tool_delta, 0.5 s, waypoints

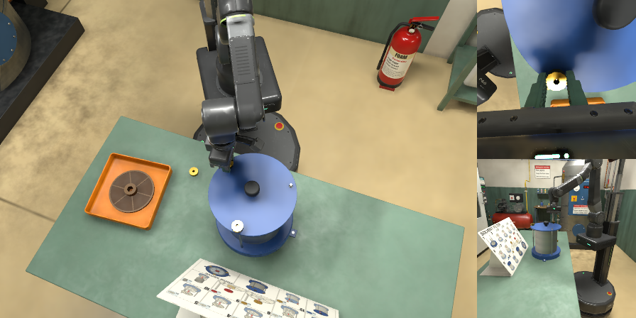R -86 927 461, 0 100 0, -24 0 -97, 27. Base. Camera 1170, -5 89 45, 100 6 0

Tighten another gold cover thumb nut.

R500500501500499611514 B500500500
